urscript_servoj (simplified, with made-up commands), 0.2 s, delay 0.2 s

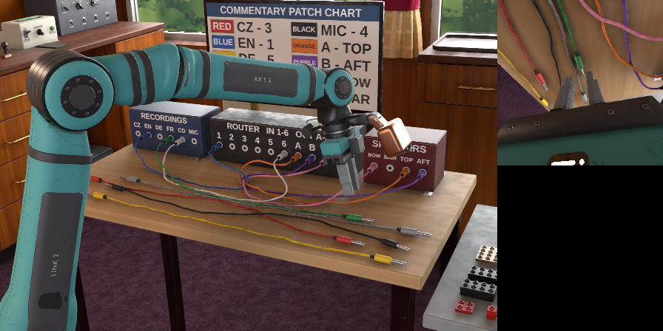R joints 12 10 94 -12 69 66, 755 -194 80, 6 -22 -97, 96 26 0, 21. Camera -293 -977 648, 64 68 -36, 71 -70 -5
servoj([0.2115, 0.1803, 1.6483, -0.2131, 1.2110, 1.1586])
rq_move(205)

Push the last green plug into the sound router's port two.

servoj([0.2146, 0.1985, 1.7228, -0.2262, 1.1111, 1.1419])
